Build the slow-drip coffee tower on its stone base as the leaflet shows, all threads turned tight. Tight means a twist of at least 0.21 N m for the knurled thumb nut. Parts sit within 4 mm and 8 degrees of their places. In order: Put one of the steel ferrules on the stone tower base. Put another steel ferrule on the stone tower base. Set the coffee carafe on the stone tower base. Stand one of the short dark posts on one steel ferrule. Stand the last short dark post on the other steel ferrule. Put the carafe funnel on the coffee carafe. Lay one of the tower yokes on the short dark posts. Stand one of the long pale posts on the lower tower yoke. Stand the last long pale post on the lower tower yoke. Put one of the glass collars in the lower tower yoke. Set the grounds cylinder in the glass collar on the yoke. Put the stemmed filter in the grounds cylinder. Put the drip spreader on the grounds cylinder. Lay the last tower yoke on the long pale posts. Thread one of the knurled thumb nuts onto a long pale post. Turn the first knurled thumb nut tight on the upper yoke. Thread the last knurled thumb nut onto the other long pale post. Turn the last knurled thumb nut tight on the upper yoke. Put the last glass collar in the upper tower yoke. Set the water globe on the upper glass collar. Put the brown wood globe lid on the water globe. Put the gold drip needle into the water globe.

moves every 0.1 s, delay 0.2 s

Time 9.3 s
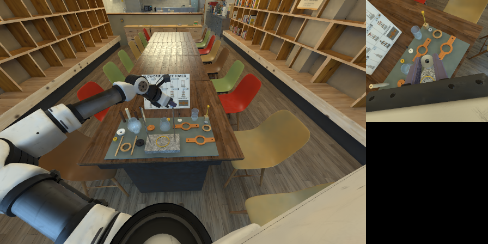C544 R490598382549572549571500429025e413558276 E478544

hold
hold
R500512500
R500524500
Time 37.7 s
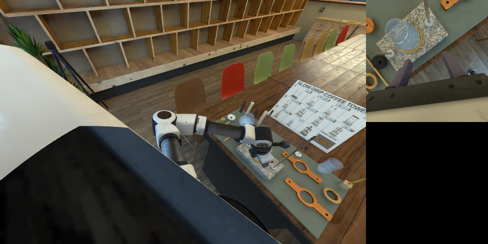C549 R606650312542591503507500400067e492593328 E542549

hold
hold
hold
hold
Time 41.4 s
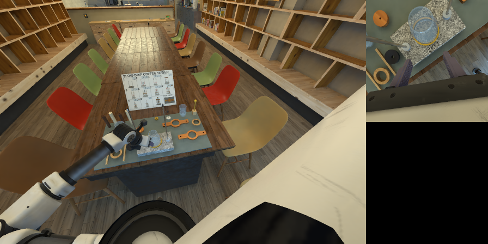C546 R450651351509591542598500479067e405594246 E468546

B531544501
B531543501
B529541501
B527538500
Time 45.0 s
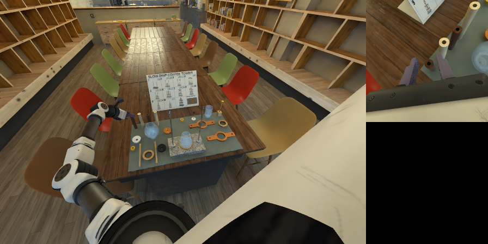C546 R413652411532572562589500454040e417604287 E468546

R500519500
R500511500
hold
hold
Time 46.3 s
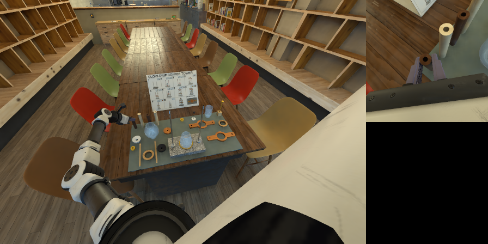C546 R413661411532572562589500454021e420609288 E468546

R503472496
R508468493
R517463485500501500500
R525460477500502500500
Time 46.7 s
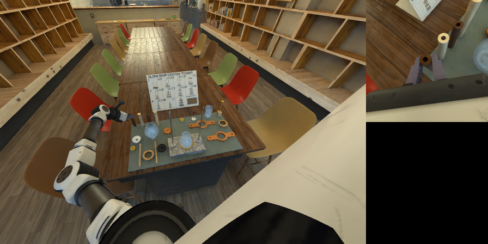C546 R414652410532572562589500454021e418606286 E468546

R530459473500503500500
R533460473499504499500
R537461477499504499500e490487481
R540461482500504499500
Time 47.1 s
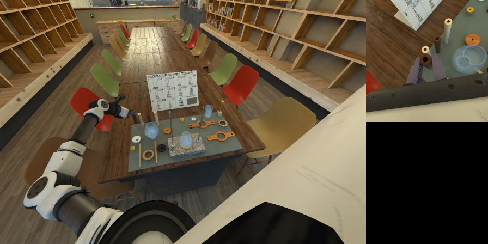C546 R424636401533572561588501452021e411600276 E468546

R543462486500504499500
R544462489500504500500
R546463492500503500500
R546464494500504500500
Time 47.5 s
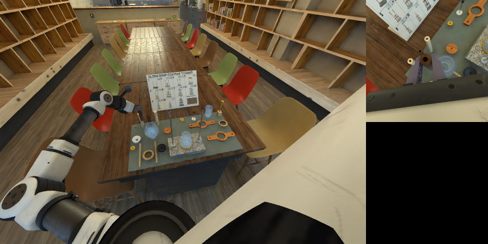C546 R440620394537572559585500448021e407594270 E468546

R547465496500504499500
R547465497500504499500
R548466498500504500500
R549466499500504500500
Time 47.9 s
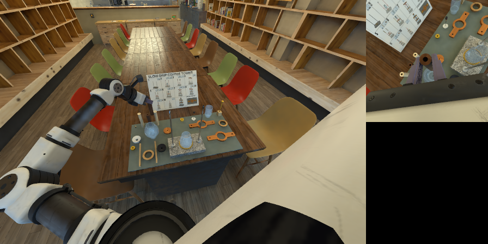C546 R459606391540572557583500444021e407585273 E468546

R549467500500503500500
R549468499500503500500
R549469498500504500500
R550471496500504500500
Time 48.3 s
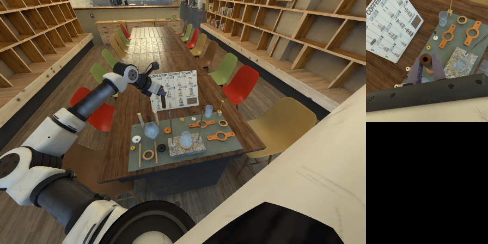C546 R479592391542572555580500440021e410575281 E468546

R551473494500503499500
R553476492500503499500
R553479490500503500500
R554482488501503500500
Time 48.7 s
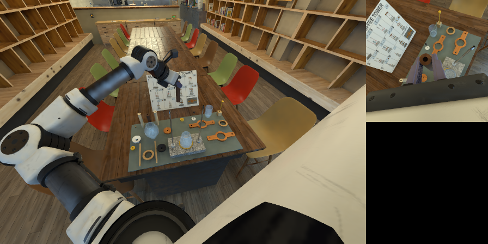C546 R500580388545572553577499436021e416565290 E468546

R554486485
R552491483500502500500
R542497483
R530500486
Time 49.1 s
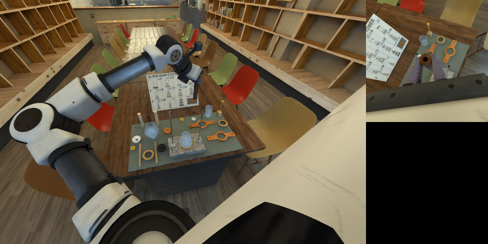C546 R522573383547572552575500433021e424556298 E468546

R516501492
hold
hold
R500500500
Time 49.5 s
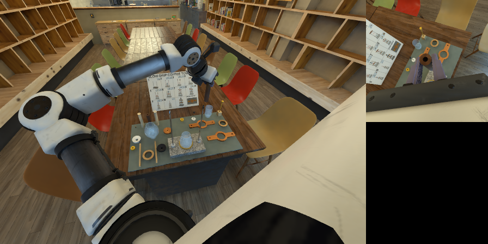C546 R533573378547572551574500433021e429552302 E468546

R499500499
R496501495
R493503491
R492505489500500499500
R493506490
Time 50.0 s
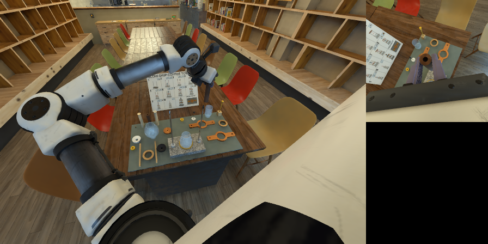C546 R532574377547572551574500433021e429552301 E468546

R496506494
R498506498
R500506500
R500506500
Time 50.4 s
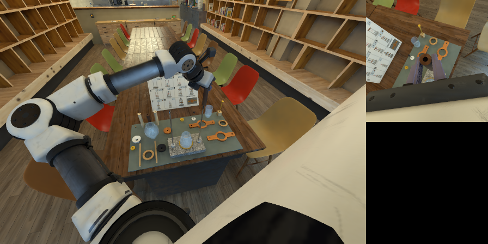C546 R530576374548571551574499433021e425553298 E468546

R500506500
R500506501
hold
R500501500
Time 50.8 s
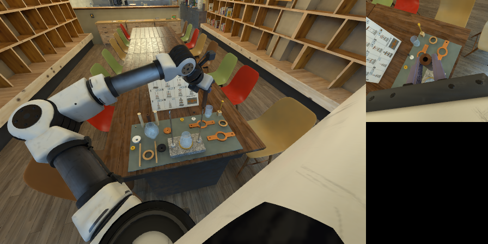C546 R529578374547572551574499433021e425554298 E468546

hold
hold
R500513500
R500526500
R500536500
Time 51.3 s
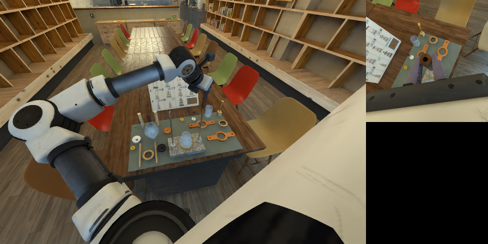C546 R529579374547572551574499433021e425555298 E468546

R500537500
R500538500
R500539500
R500539500
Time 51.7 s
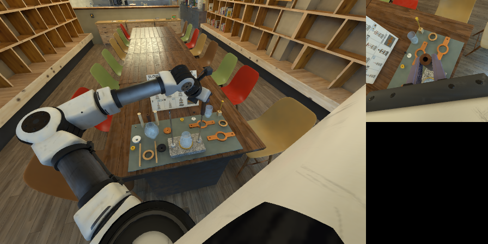C546 R529593374547572551574499433021e423560298 E468546

R500539500
R500539500
R501539500
R500539500
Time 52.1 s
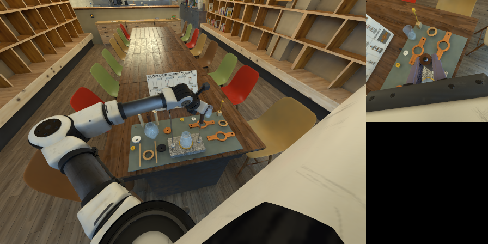C546 R529610374547571551574499433021e422568299 E468546

R500539500
R500539500
R500538500
R500539500
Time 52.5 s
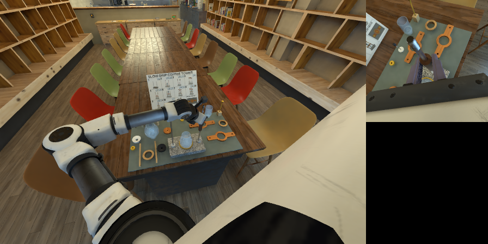C546 R529626374547572551574500433021e422577300 E468546

R500539500
R500537500
R500533500
R500525500
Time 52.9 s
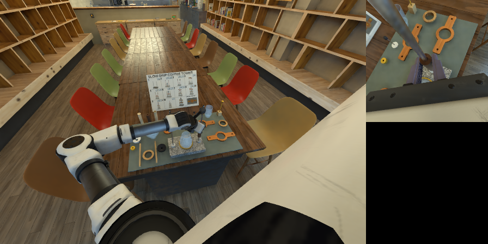C546 R529642374547572551574500433021e423588300 E468546

R501516500
R500507500
hold
hold
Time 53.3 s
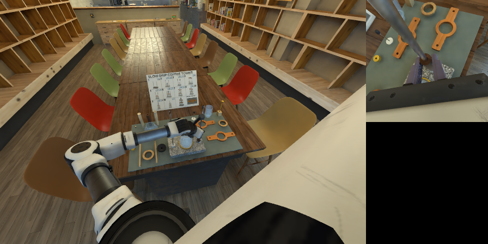C546 R529650375547572552574500433021e423596299 E468546

R500502500499500500512
hold
hold
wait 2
R501500501500500500500
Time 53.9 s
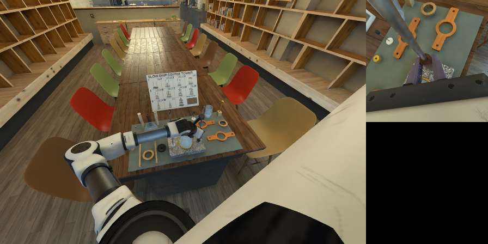C546 R529651374547572552574500433024e423596299 E468546

R499498499
R495491494
R489484489500500500507e488485489
R483480483e483481482
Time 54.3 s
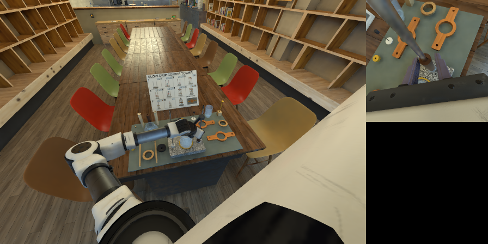C546 R529651374547572551574500433033e423596299 E468546

R477481479e480481475
R469483474500497500500e475485464
R461485471500494500500
R456487469500491500500
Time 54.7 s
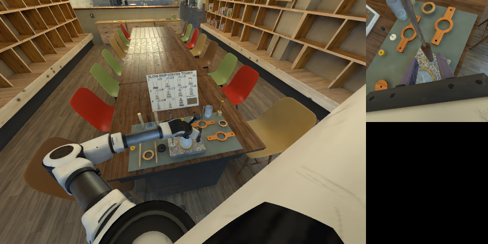C546 R521643367547572552574500433040e417590292 E468546

R453489471500490500500
R450491479499489500500e481487445
R447492489499489500500e486484449
R446494503500488500500e491486459
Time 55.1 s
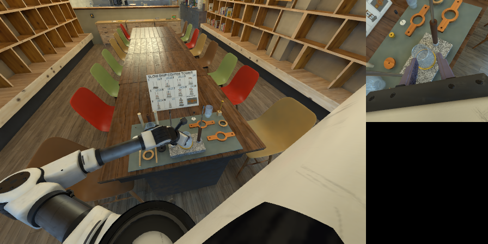C546 R503638355540571558582500443040e407587271 E468546

R446496515500488500500
R448498526500488500500
R451499533500488501500
R455501538500488500500
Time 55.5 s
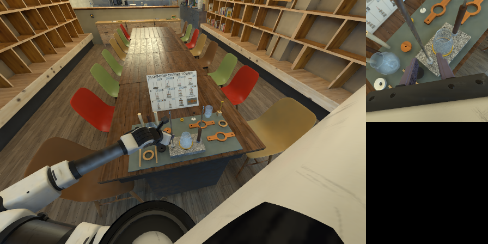C546 R481636357530572563590500457040e403582254 E468546

R459502540500489500500e503500517
R462504543500490500500e503499521
R465506545500491501500
R468508546
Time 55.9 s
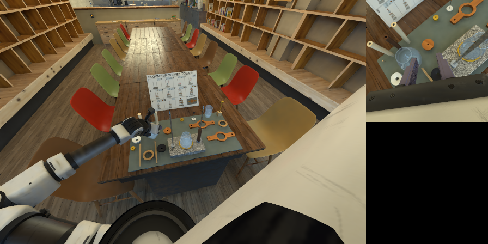C546 R463636373520572567596499472040e403581256 E468546

R471510547
R473512548
R476513549
R479514550
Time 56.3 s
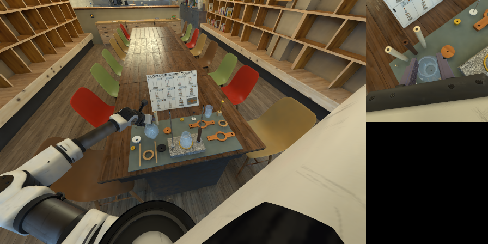C546 R450639392516572568598499478040e405582268 E468546

R481514548
R485512540
R490509529
R495505515
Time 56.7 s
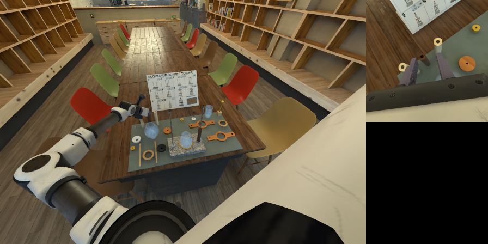C546 R441645411516572568598499478040e411586282 E468546

hold
hold
R501500500
R501502501
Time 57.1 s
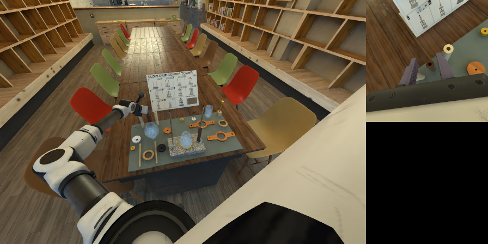C546 R440646417516572568598499478040e415589289 E468546

R501511501
R502521500
R501526500
R500525500
R500522500
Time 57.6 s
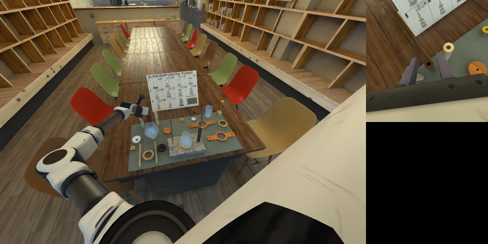C546 R440651417516572568598499478040e416591289 E468546

R500519500
R500511500
hold
R500500500
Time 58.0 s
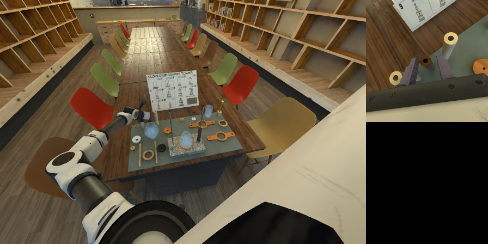C546 R440660417516572568598499478040e417596290 E468546

R500500500500499500460
hold
R500500500500500500500
hold
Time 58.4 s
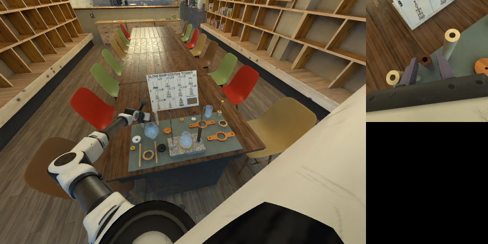C546 R440661417515572568598499479040e417597290 E468546

hold
hold
R500498500
R500490500
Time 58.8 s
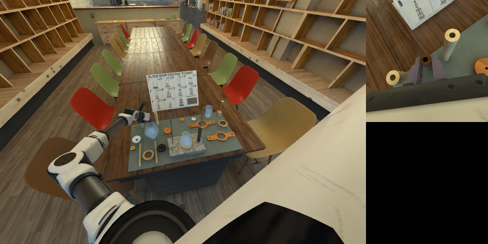C546 R440661417515572568598499479020e417597290 E468546

R500480500
R502472498500501500500
R505469495500503500500
R510462490500505500500
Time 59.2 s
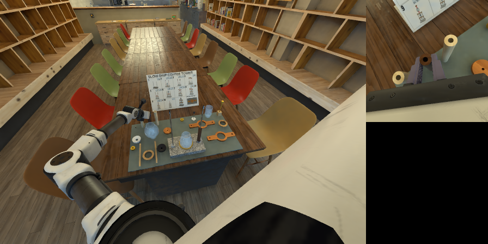C546 R440656417515572568598499479020e417595290 E468546

R515456485500507500500
R518453481500509500500
R520453480500511499500
R521454480500512499500
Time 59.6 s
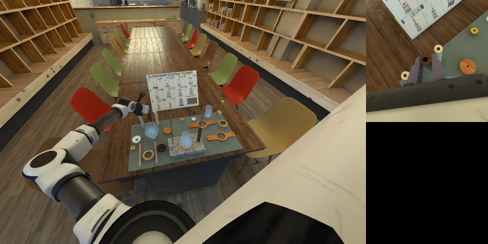C546 R445640412520572567596500471020e413587286 E468546

R522454480500512500500
R525455480500512500500
R527456480499512500500
R528456481499513500500
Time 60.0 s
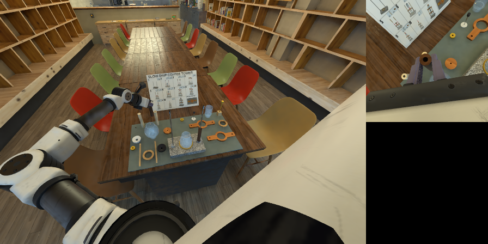C546 R453621404530571563590500456020e410579280 E468546

R529457481500513499500
R530458481500512499500
R532459481500512500500
R532459480500512500500
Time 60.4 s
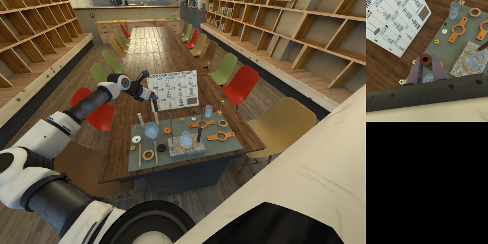C546 R465603396541571557581500441020e409572278 E468546

R532461478500511500500
R531463475500510500500
R532466471500509500500
R529470466500507499500
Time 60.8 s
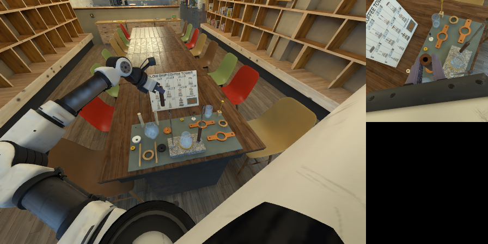C546 R478586387549572549571500430020e410566278 E468546

R526475464499505499500
R520483468
R514490476
R507496487500500500500
